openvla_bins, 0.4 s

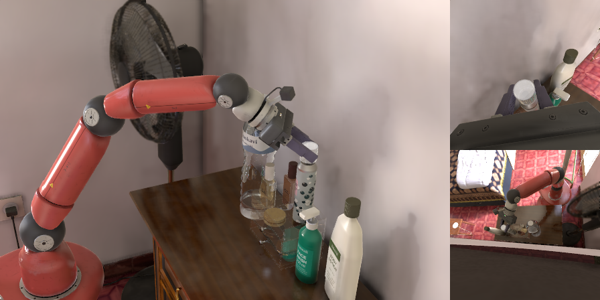R 190 3 1329, 80 58 18, -16 49 -86, 37. Camera 1619, 2 -86 -50

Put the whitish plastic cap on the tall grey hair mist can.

130 138 135 129 126 131 61
